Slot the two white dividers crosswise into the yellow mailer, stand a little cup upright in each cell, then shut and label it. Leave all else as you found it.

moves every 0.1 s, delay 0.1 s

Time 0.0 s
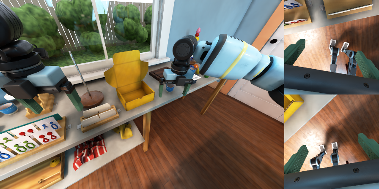C541 R536576339499600501600501509110e598532294 L437555297500600501600500510110e375516254 E495540

hold
E510500
E534501
E568501
E600502
E622502
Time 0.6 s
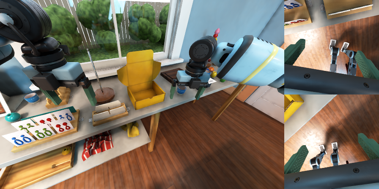C541 R561576328500600501599501486110e611532270 L455555310500600501599500486110e384516282 E509541

E628502
E617502
E590502
E554501
hold
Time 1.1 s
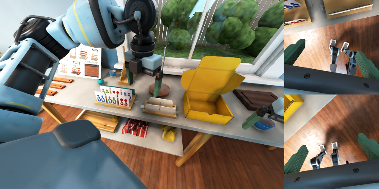C541 R605575280500600501576501435110e615532204 L506555322501600500576500435110e431516336 E541541

hold
hold
hold
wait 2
R476502509500485500483
R453504518500469500465
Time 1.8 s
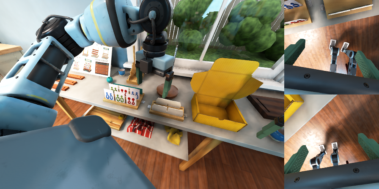C541 R606575277500600501574501432110e615532201 L509555322501600500574500433110e435516338 E543541

R443505522500463500500
R443504522500464500466e485498532
R443504521500464500500
R444504521500464500477
R444505522499464500500
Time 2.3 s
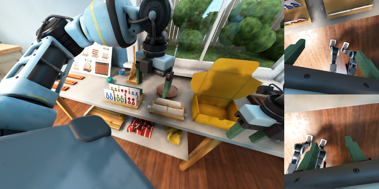C541 R575578289500600501600500496051e605533221 L509555322501600500574500433110e435516338 E543541

R448504520499466500500
R467503512500479501500
R489501504
hold
R501500500500500500500
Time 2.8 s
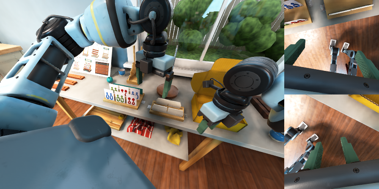C541 R557580295500600500594500535040e598534230 L509555322501600500574500433110e435516338 E543541

R500500500
hold
B500500501
B504497508
B512493522
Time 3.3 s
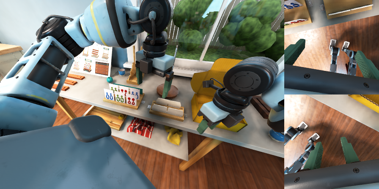C541 R557580295500600500594500535040e598534231 L509555322501600500574500433110e434516338 E543541

B521488539
B529484553
B534481562
B538480568
B539479570
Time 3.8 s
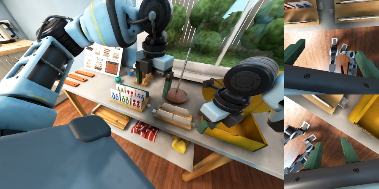C541 R557579295500600500594500535040e598534230 L509555322501600500574500433110e435516338 E543541

B537480567
B533482561
B527486551
B520489538
B511493522
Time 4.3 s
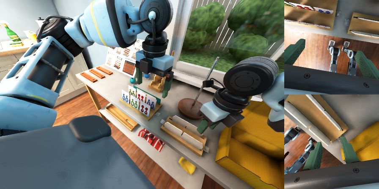C541 R557580295500600500594500535040e597534230 L508555322501600500574500433110e434516338 E543541

hold
hold
hold
hold
hold
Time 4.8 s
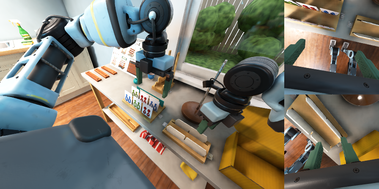C541 R557579295500600500594500535040e598534230 L509555322501600500574500433110e435516338 E543541

hold
hold
E499500
E488501
E463503
E430505
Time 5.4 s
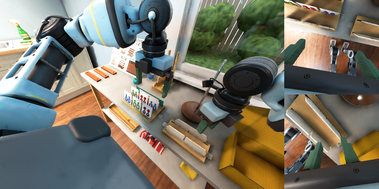C541 R556580296500600500593500536040e598534231 L508555322501600500575500434110e433516338 E542541

E397508
E371509
E357510
E357510
E369509
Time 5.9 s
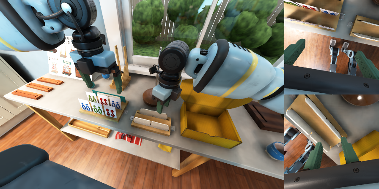C544 R507579316500600500555500583040e578533288 L452554310500600501599500489110e383515279 E507544

E394508
E428505
hold
hold
hold
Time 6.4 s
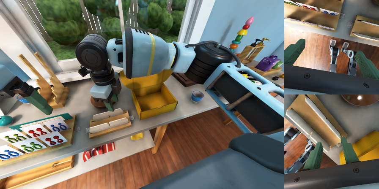C546 R468578311500600500513500599040e545533316 L422553281500600501594500534110e373515223 E481546

hold
hold
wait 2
R495510502500485500500
R489521503500471500500
R488526503500468500500
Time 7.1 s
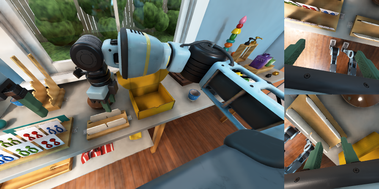C546 R466579311500600500503500600040e542534317 L421553279500600501593500536110e373515221 E480546

R490526503500472500500
R494526502500483500500
R498524500500494501460e500510500
R500515500
hold
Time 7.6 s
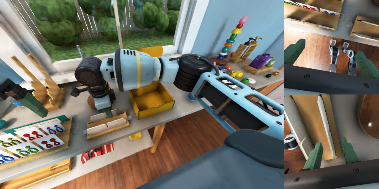C546 R462593312500600500464500593038e539542316 L421553279500600501593500536110e373515221 E480546

hold
hold
hold
hold
hold
R499479501
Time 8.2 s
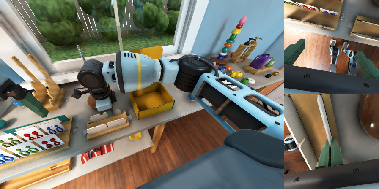C546 R462595312500600500464500593002e539542316 L421553279500600501593500536110e373515221 E480546

R499461501501501500500
R500460499501505500500
R501472496500510499500
R501482492500520500500e500487499
R501489488500529500500
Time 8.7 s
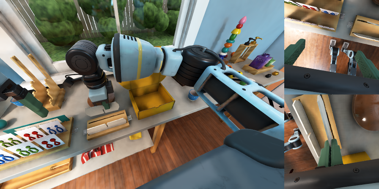C546 R462579311500600500475500597002e539533316 L421553279500600501593500536110e373515221 E480546

R501495485500532500500
R501498484500532500500
R501500484500533500500
R502500485500533500500e501496500
R502500485500532500500e499493499
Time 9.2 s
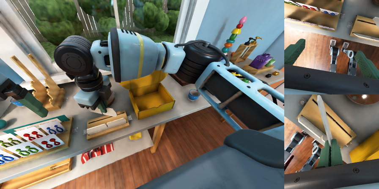C546 R463577302500600500534500594002e538531316 L421553279500600501593500536110e373515221 E480546

R502500485500533500500
R501500485500533500500
R501502486500533500500
R501500486500533500500
R502500486500531500500
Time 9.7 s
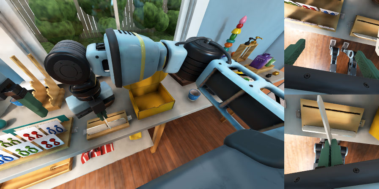C546 R464577295500600500578500562002e538530315 L421553279500600501593500536110e373514221 E480546

R501500492500519500500
R500500498500507500500
hold
hold
R500507499
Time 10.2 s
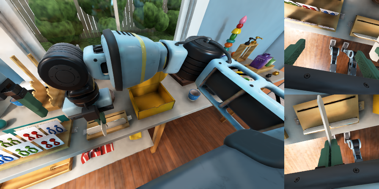C546 R464577291500600500593500536002e537529315 L421553279500600501593500536110e373514221 E480546

R501515498
R501517499e501506501
R500516500e501506501
R500516500e501506501
R500516500
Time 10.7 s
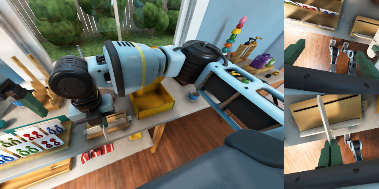C546 R464585291500600500593500536002e537533315 L421553279500600501593500536110e373515221 E480546

R500515500
R500515500
R500509500
hold
R500500500
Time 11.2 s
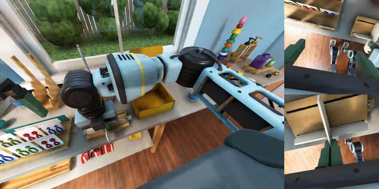C546 R464591291500600500593500536002e537536316 L421553279500600501593500536110e373514221 E480546

hold
hold
R500500500500500500518
hold
hold
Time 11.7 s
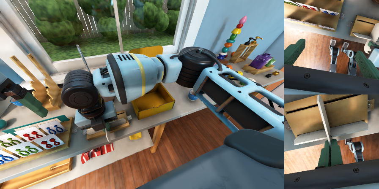C546 R464591291500600500593500536008e537536316 L421553279500600501593500536110e373515221 E480546

hold
R500498500
R500487500500496500500
R500476501500489500500
R501479503500478500500
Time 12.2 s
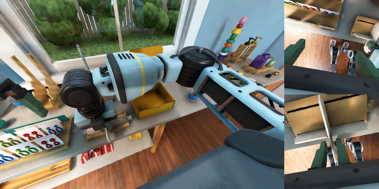C546 R464589291500600500592500538020e538535315 L421553279500600501593500536110e373514221 E480546

R502490505500469500500
R502496506499464500500
R503499506499463499500e503501501
R503500506500464500500e503500501
R502500506500464500500e503501501
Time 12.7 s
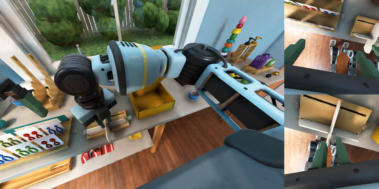C546 R465583294500600500558500581020e539534316 L421553279500600501593500536110e373515221 E480546

R502501507500463500500e503501501
R503501507500463500500
R503503506500463500500
R502505505500465500500
R501509504500473500500
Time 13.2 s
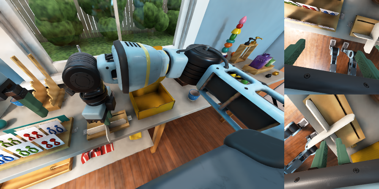C546 R466584297500600500493500600020e541535317 L421553279500600501593500536110e373515221 E480546

R501514502500483500500
R500522501500492500500
R500526500500497500480
R500518500
R500506500
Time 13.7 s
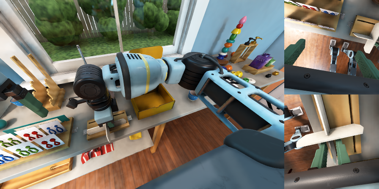C546 R467594298500600500464500593012e542542317 L421553279500600501593500536110e373515221 E480546

hold
hold
hold
R500490500e500491500
R500477500e500484500
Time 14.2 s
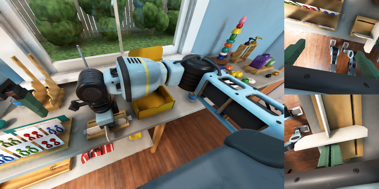C546 R467593298500600500465500593002e542541317 L421553279500600501593500536110e373515221 E480546

R500465500e499479499
R502459502
R510463508
R521473514
R532486522
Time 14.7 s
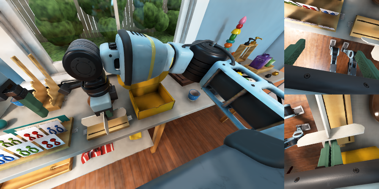C546 R470576301500600500465500594002e544532317 L421554279500600501593500536110e373515221 E480546

R539496527
R543501530e545503505
R544501530e545501502
R543501530e543504500
R543501530e543503497
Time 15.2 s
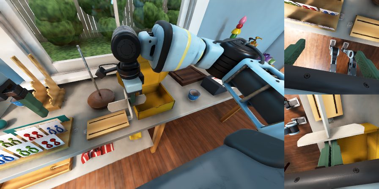C546 R491574316500600500465500594002e565532320 L421553279500600501593500536110e373515221 E480546

R543502530
R543500531500500500500
R543503530
R540501528
R525500517
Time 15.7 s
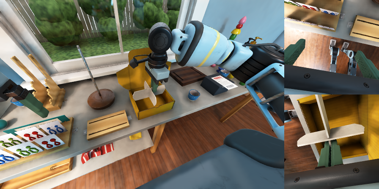C546 R515575333500600500465500594002e587535317 L421554279500600501593500536110e373515221 E480546

hold
hold
R499500500
hold
R499501501
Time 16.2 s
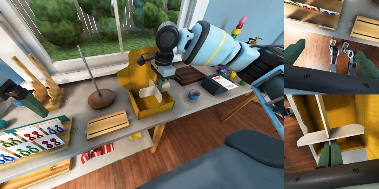C546 R519575336500600500465500593002e592536316 L421554279500600501593500536110e373515221 E480546

R492508504
R486517507500499500500
R489525507e492507503
R496529504
R499530502
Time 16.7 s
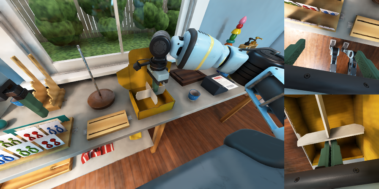C546 R515583338500600500464500593002e589538317 L421554279500600501593500536110e373515221 E480546

R500530501
R500524501
R500516500
R500508500
hold
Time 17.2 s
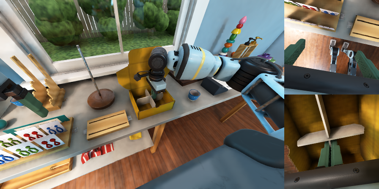C546 R515595339500600500464500593002e589544317 L421553279500600501593500536110e373515221 E480546

hold
R500501500499500500516
hold
R500501500500500500500
hold
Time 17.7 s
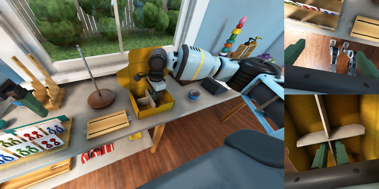C546 R515596339500600500464500593018e589545317 L421553279500600501593500536110e373515221 E480546

R500496500
R500478499
R501460497
R505458489e506479498
R512466481500502500503
